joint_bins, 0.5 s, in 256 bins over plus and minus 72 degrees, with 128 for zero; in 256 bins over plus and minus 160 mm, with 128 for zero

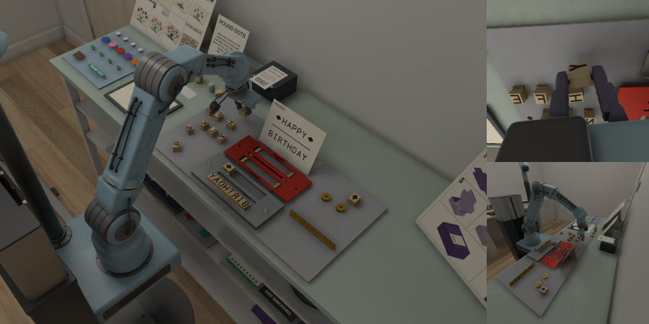R joints -2 28 10 96 -21 52 -8, 606 86 63, 21 3 -98, 16 -99 1, 27. Torso joints 342. Camera -190 -774 1087, 46 49 -74, 73 -68 0

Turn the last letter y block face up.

127 130 127 134 130 119 132 42 128
